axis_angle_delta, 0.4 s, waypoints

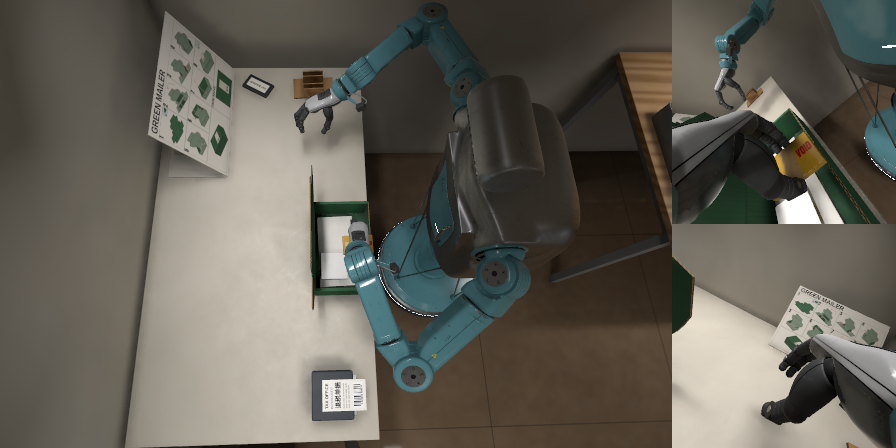R 512 -270 126, 19 35 -92, 98 1 21, 52, tips 15 13 124, 21 80 125, 4 80 125. L 387 94 115, 0 -2 -100, -4 100 -2, 49, tips 15 -13 124, 21 -77 125, 4 -77 125. Base. Camera 488 404 1218, -3 -32 -95, -100 2 3

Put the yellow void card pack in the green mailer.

right position: 0.0 0.1 0.1; rotation: -0.59 -0.81 0.03 0.1; gripper: 5.3; thumb: 0.0 0.0 0.0; index: 0.0 0.0 0.0; middle: 0.0 0.0 0.0
left position: 0.0 0.0 0.1; rotation: -0.56 -0.04 0.82 0.5; gripper: 3.4; thumb: 0.1 -1.8 -0.2; index: 0.0 1.0 -0.2; middle: 0.0 0.6 -0.2
base: 3.6 -5.7 -0.1
